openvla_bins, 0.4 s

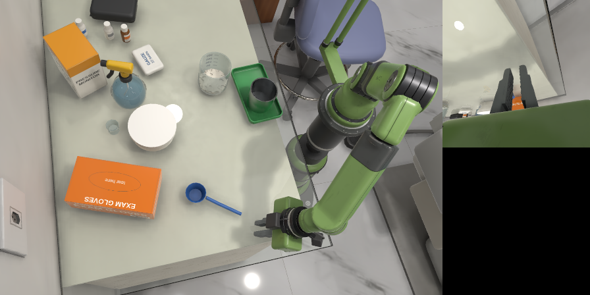R 86 199 913, -52 28 81, -12 91 -39, 15. Camera 927, 11 -38 -92

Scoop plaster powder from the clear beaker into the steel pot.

94 88 112 123 143 165 148
